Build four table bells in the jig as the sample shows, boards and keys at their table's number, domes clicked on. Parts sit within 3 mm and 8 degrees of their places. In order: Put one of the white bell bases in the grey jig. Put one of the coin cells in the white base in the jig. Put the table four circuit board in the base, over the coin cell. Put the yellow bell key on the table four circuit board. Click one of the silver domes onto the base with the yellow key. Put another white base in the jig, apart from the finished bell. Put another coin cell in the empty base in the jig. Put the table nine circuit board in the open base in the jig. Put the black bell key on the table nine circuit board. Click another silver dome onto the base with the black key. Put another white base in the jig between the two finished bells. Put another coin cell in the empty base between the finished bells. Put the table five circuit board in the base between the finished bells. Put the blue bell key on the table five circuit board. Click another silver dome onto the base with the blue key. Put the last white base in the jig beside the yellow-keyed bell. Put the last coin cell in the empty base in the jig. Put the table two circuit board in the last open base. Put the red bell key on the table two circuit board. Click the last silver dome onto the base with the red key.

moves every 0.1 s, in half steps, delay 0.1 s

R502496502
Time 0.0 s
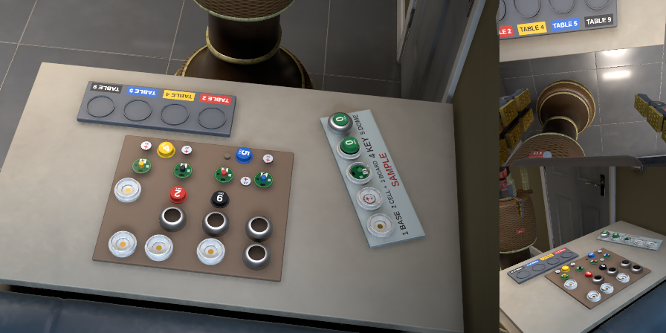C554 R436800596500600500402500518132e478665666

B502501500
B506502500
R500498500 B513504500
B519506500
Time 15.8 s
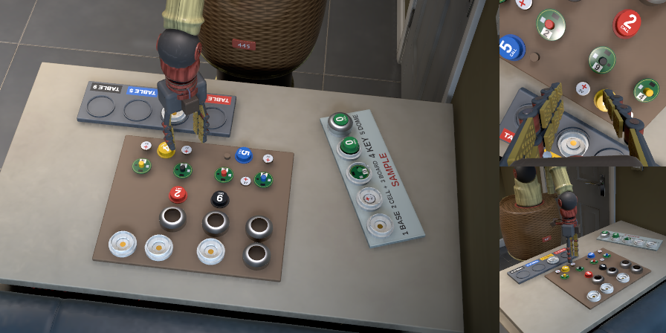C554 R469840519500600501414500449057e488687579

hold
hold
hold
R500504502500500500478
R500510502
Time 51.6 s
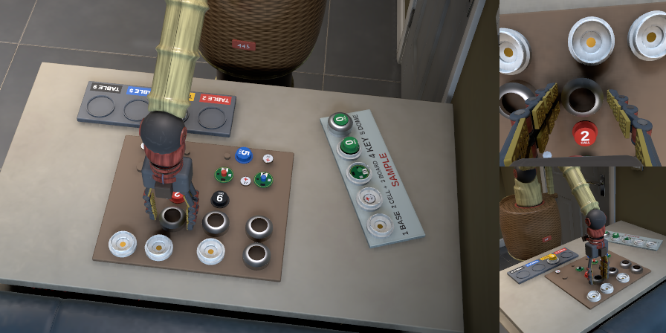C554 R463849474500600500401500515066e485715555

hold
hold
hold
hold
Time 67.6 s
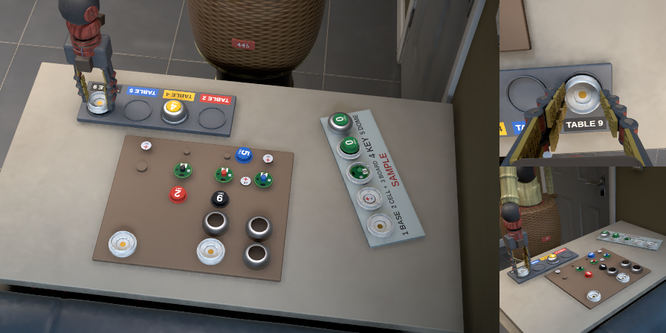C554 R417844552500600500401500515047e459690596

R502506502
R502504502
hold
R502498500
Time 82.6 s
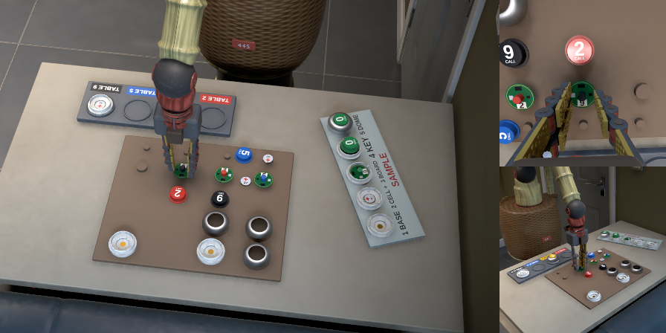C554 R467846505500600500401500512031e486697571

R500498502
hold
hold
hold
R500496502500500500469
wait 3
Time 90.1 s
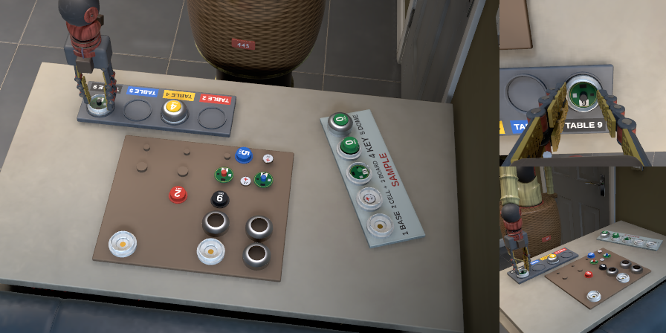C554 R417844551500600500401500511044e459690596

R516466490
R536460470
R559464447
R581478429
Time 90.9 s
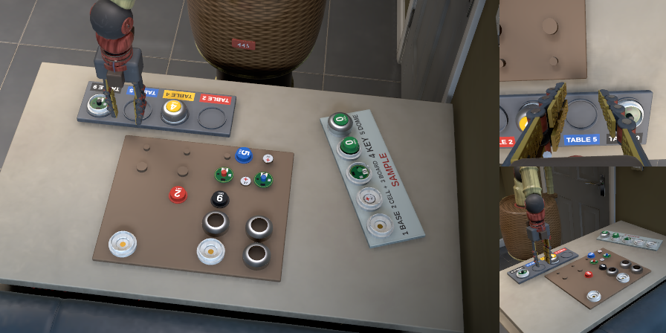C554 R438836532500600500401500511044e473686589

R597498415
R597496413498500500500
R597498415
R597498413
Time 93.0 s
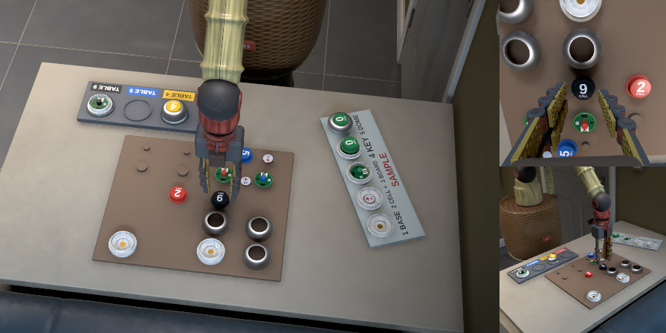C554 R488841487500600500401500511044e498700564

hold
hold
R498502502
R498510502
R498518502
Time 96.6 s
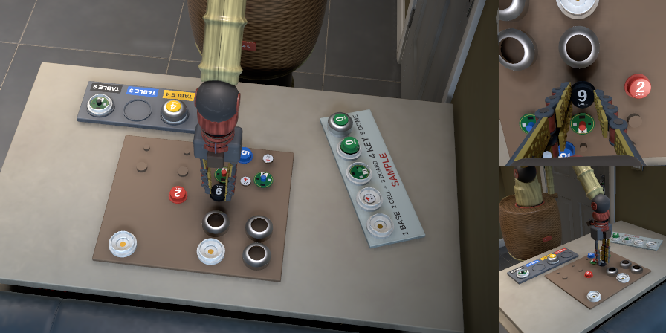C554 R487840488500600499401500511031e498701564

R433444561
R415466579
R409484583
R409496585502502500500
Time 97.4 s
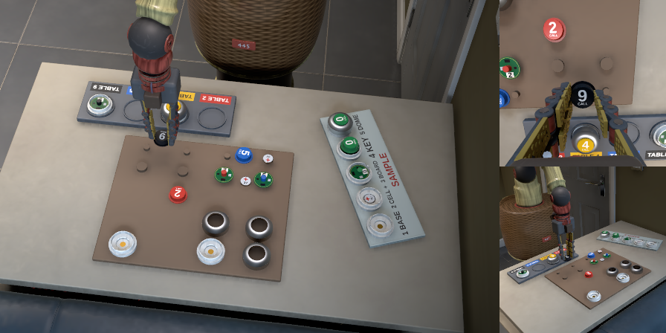C554 R454831517501600499401501512031e483686583

R411498583
R409496583
R411498583
R417498577
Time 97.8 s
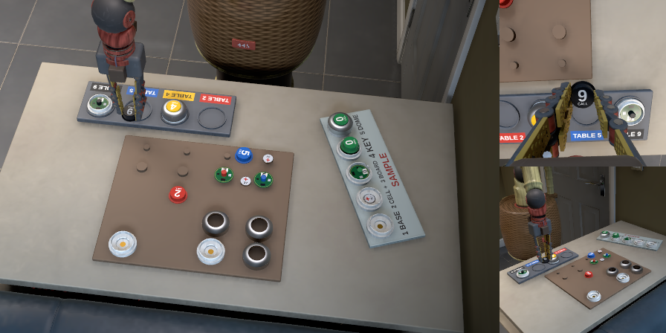C554 R435831535501600499401501512031e474683592

R427500571
R439500557
R452504547
R468508532
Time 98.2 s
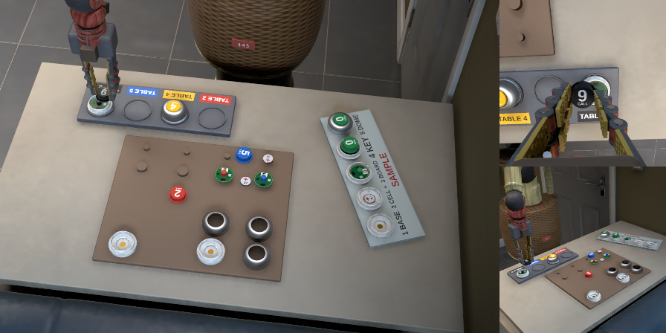C554 R420831548501600500401501512031e466683599

R480512520
R492512508
R498508504
R502502502
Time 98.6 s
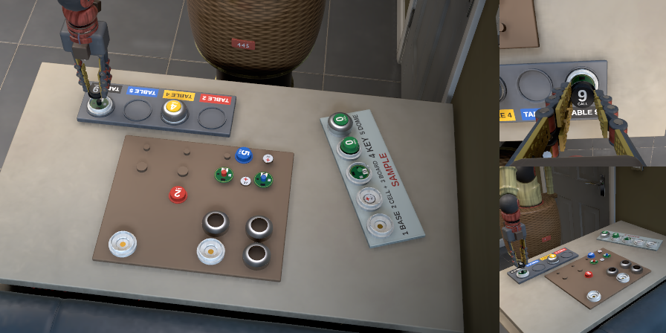C554 R416834552500600500401500512031e462684600

R502498502
hold
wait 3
R506498500
hold
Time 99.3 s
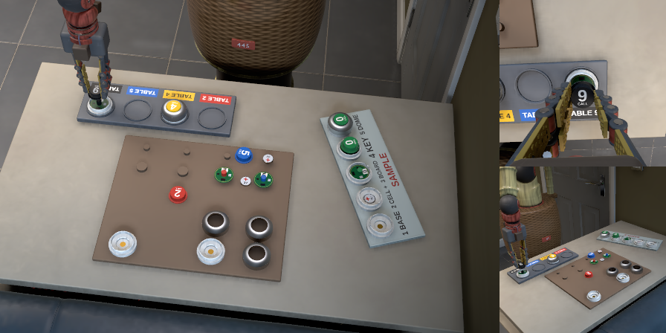C554 R416835552500600500401500512031e462685600

hold
hold
R502500502
R502506502
R502512502
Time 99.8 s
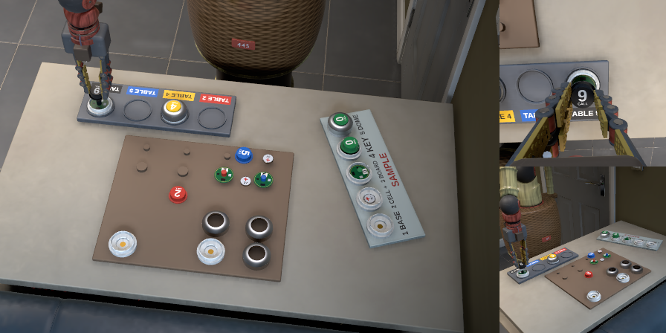C554 R417835552500600500401500512031e462685600

R500514502
R500514502
R502514502
R504510502
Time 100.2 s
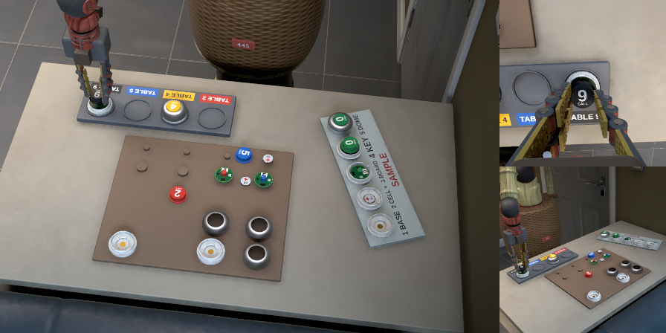C554 R416839552500600500401500512031e461687598

R504506502
R502502502
R502502502
hold
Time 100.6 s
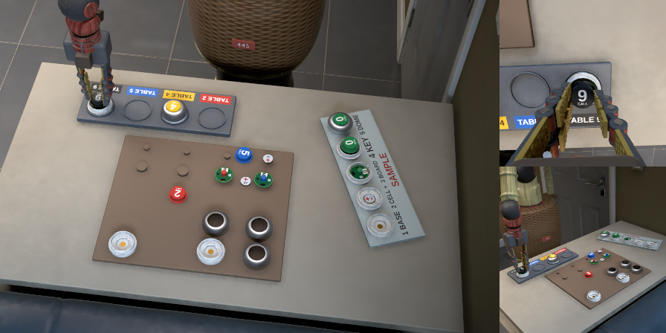C554 R417841552500600500401500512031e460688597

hold
hold
R502498502500502500538
hold
hold
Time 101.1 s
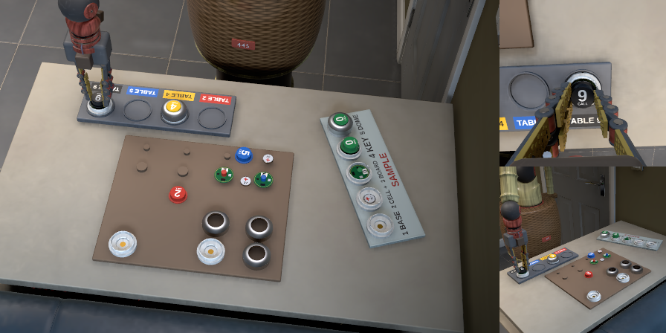C554 R417842552500600500401500513031e460689597

hold
hold
hold
hold
hold
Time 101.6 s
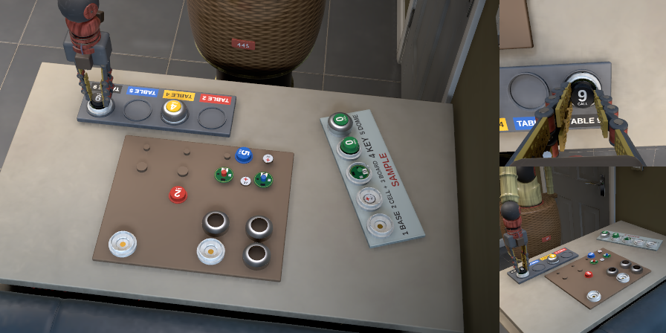C554 R417842552500600500401500513033e460689597

hold
hold
hold
hold
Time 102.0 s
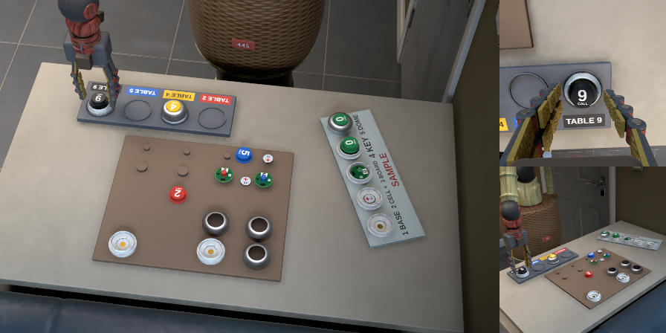C554 R417842552500600500401500513064e460689597

R502494500
R502482500
R506470496
R522464478
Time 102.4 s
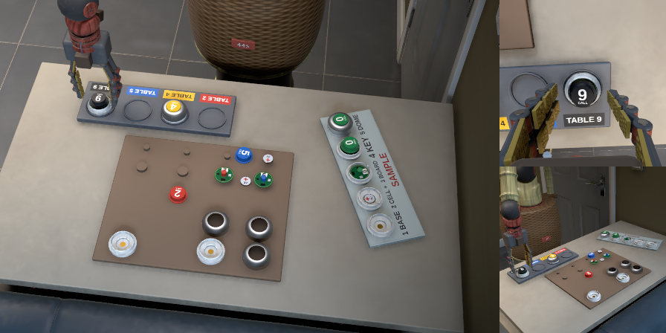C554 R416840551500600500401500513069e460688598

R544468456
R563478429
R577488411
R583494405
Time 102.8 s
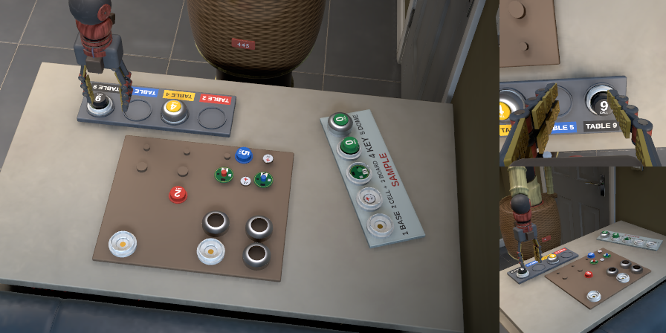C554 R426835540500600500401500513069e466685595

R583496405
R583498407
R583496407
R583496405
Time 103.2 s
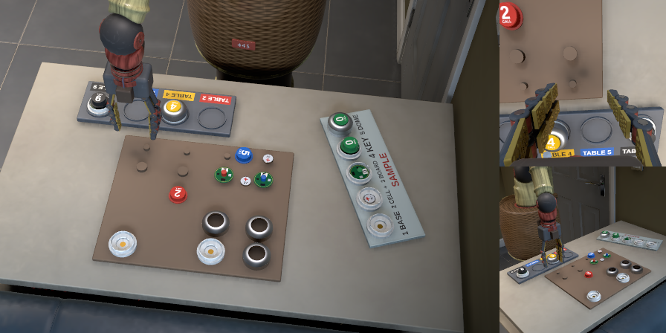C554 R444835520500600501401500513069e475688585

R583498405
R583498405
R583498407
R581496407
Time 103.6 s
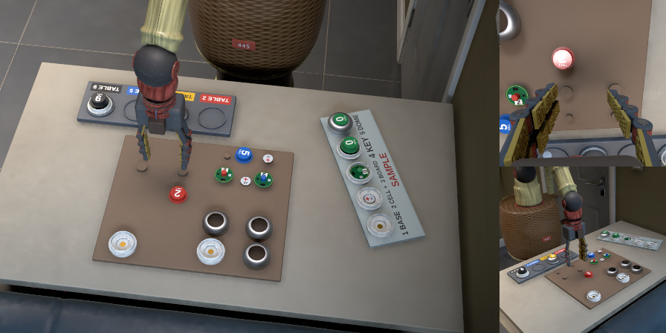C554 R461835500500600501401500513069e484693574

R579496407
R575498413
R567502423
R553506437
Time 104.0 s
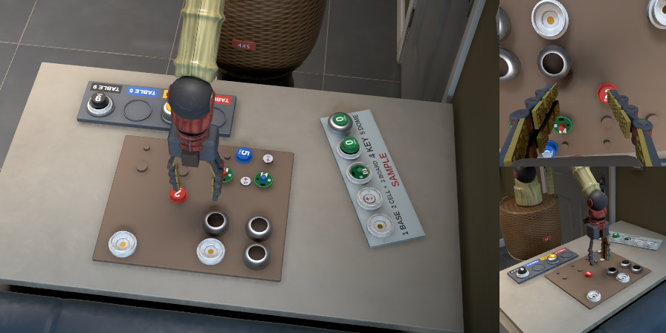C554 R478835481500600501401500513069e492701564

R541510452
R526516470
R514518484
R504516496
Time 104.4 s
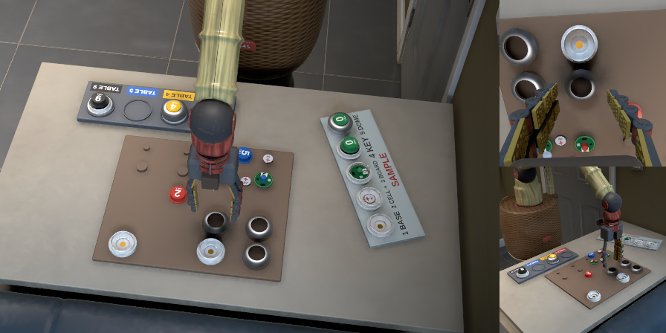C554 R486838471500600501401500513069e497708557

R500508500
R498504504
hold
hold
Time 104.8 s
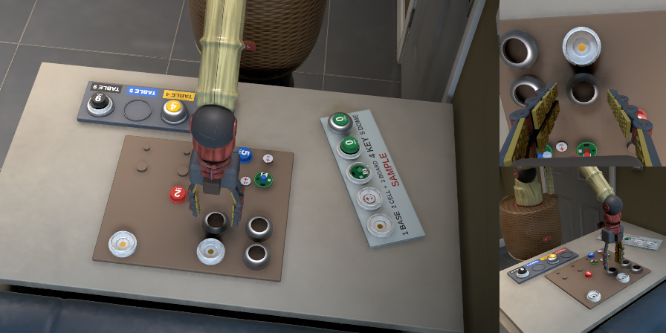C554 R486840471500600500401500513069e497710556

hold
hold
hold
R496498504
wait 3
R498502504
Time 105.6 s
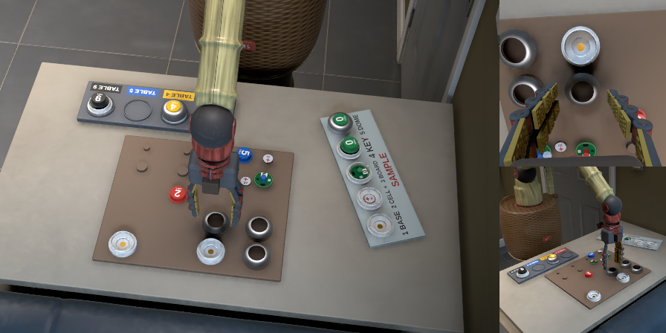C554 R486841471500600500401500513069e497710556

R498510504
R498520504
R498524502
R498524502
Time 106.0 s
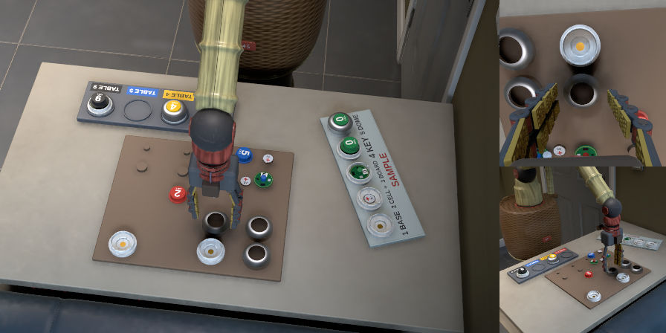C554 R486844471500600500401500513069e497711555

R498520502
R500512502
R500506502
hold
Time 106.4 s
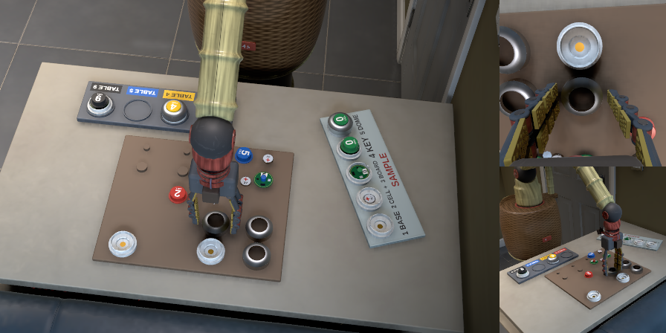C554 R486848471500600500401500513069e497715554

R498500502
hold
hold
hold
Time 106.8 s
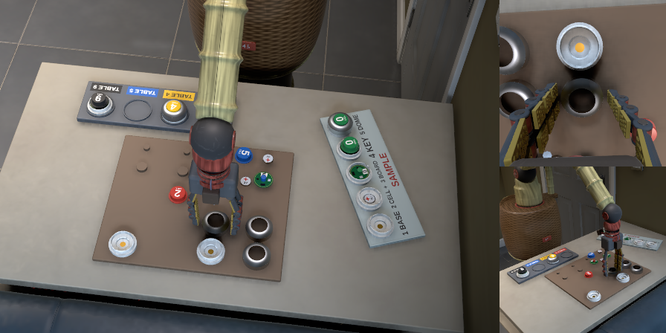C554 R486849471500600500401500513069e497715554

R498496504500500500475
hold
hold
R500496502
hold
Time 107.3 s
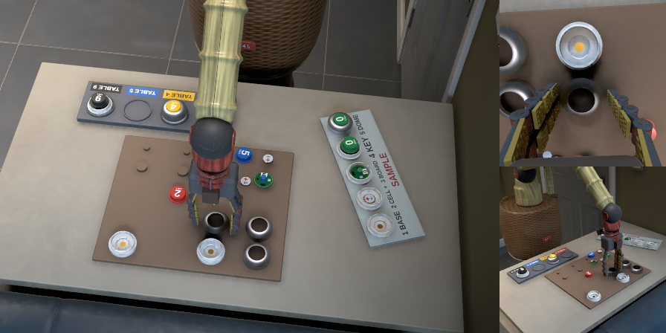C554 R486849471500600500401500513069e497715554

hold
hold
hold
hold
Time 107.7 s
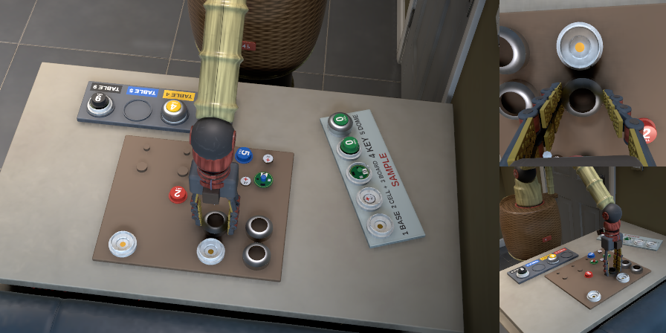C554 R486849471500600500401500513056e497715554

hold
R498494502
R498482502
R498464504
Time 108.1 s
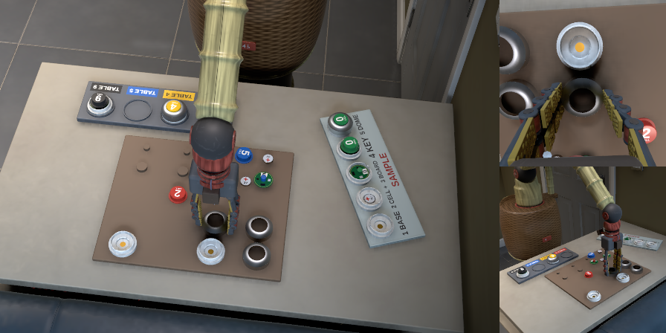C554 R486849471500600500401500513055e497715554

R494440508
R484426520
R459428548
R433444579500500500500
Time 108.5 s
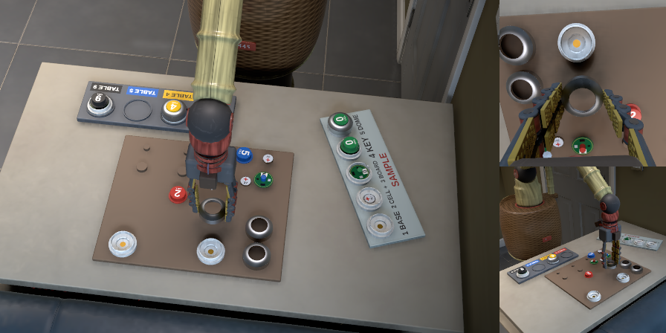C554 R484837474500600500401500513055e496707558

R415468599
R411486603
R411498603
R413500603
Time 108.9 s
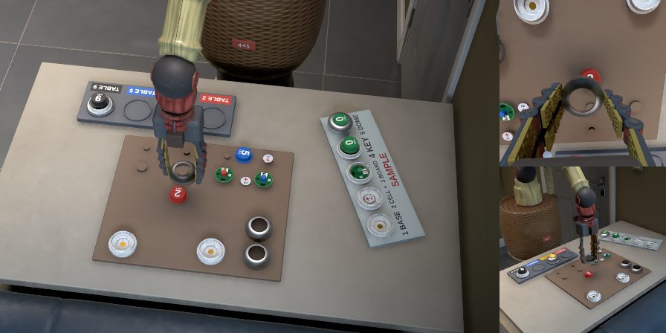C554 R467831493501600499401501513055e489695570

R413498605
R413496605
R413496605
R411498603
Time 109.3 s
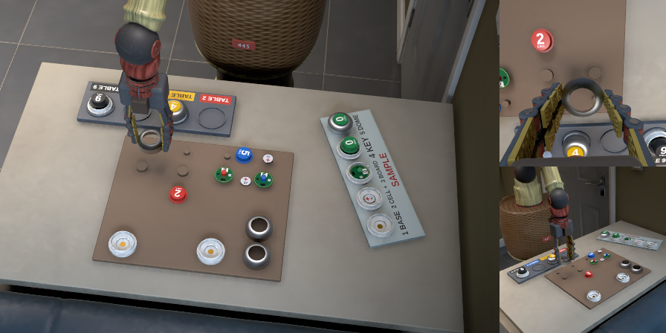C554 R448831515501600499401501513055e480688581

R411498603
R415500603
R421498595
R429498585
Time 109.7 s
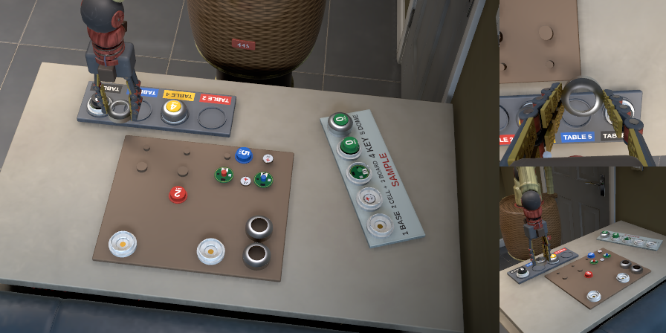C554 R430832536501600499401501513055e471684592

R441502571
R453506557
R468510540
R480512526
